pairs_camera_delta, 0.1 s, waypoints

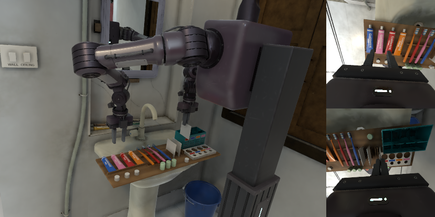R 122 80 1215, -12 94 33, 82 -9 56, 3. L -207 146 1021, -11 94 31, 81 -10 58, 36. Base. Camera 623, 11 -94 -31

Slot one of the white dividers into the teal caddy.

R: position x=+17 y=-21 z=+12 rotation rx=-0.5 ry=+0.1 rz=-0.4 grip=-2 | L: position x=+0 y=+0 z=+0 rotation rx=+0.4 ry=+0.2 rz=+0.0 | base forward=+0 left=+0 turn_left=+0.0
